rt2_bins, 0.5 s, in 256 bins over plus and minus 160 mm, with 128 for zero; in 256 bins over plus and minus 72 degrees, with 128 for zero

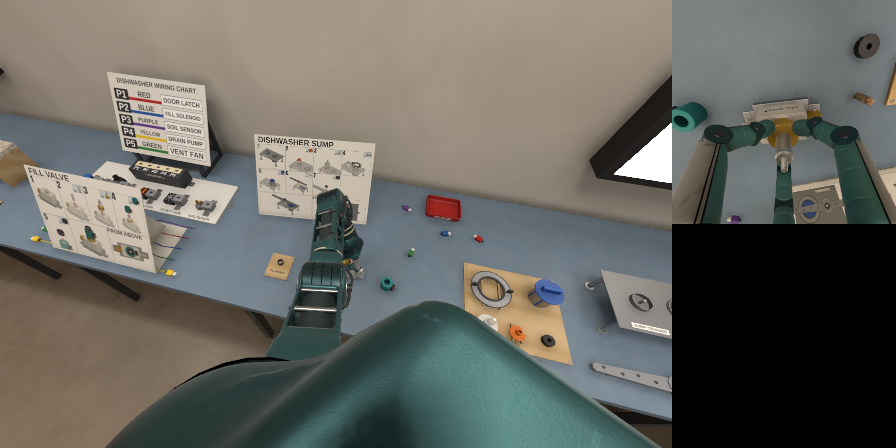R 330 -381 893, 4 0 -100, 99 -16 4, 28, tips 0 -21 150, 18 10 150, -22 13 152. Base. Head -49 54. Camera 77 -52 1678, 38 -44 -81, -75 -66 0

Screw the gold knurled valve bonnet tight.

0 128 128 128 128 128 126 201 128 106 140 155 142 148 96 147 152 128 128 128 128 128
